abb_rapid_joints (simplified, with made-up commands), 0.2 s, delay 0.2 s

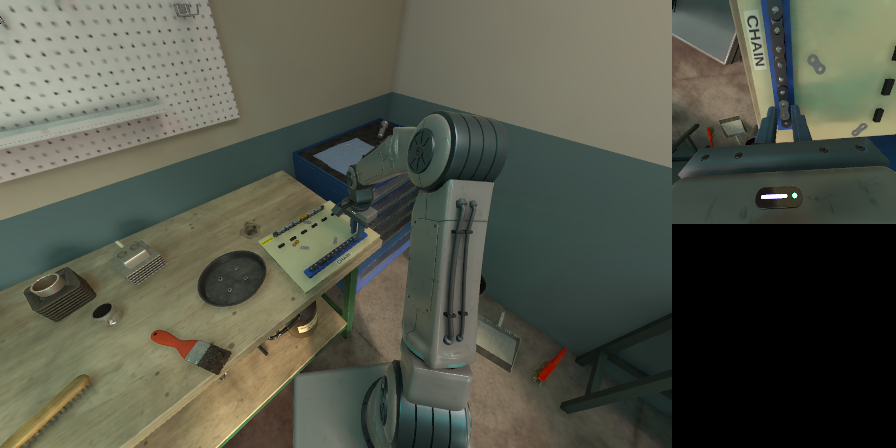R joints 15 30 21 105 -14 47 66, 557 8 57, 1 0 -100, 80 59 1, 19. Torso joints 528. Base. Camera 5 141 643, 71 -8 -70, -11 -99 0
MoveAbsJ [15.0,30.2,20.6,104.7,-13.7,47.2,65.8], v10, fine, tool0;
g_MoveTo 18.5;
Set_torso [527.8];
Set_base [0.0,0.0,0.0];

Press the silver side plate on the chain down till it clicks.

MoveAbsJ [15.1,30.1,20.6,104.6,-13.6,47.4,65.7], v10, fine, tool0;
g_MoveTo 8.5;
Set_base [-0.1,0.0,0.0];
